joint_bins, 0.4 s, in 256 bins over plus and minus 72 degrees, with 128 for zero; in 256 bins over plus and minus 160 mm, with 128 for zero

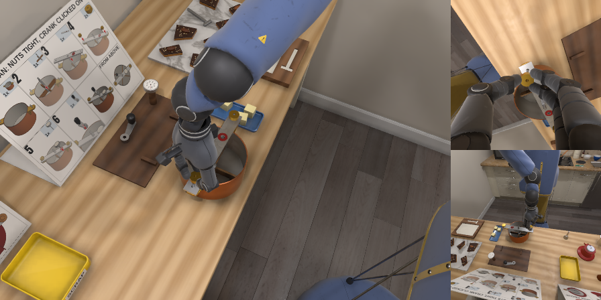R joints 131 3 -130 105 -44 31 -144, 689 102 143, -2 0 -100, 91 -42 -2, 14, tips 0 -20 176, 15 17 178, -15 17 178. Torso joints 656. Camera 467 454 901, 22 -50 -84, -86 -50 7

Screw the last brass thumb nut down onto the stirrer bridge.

127 127 128 127 128 127 128 0 128 128 128 128 128 128 128 128 128 128
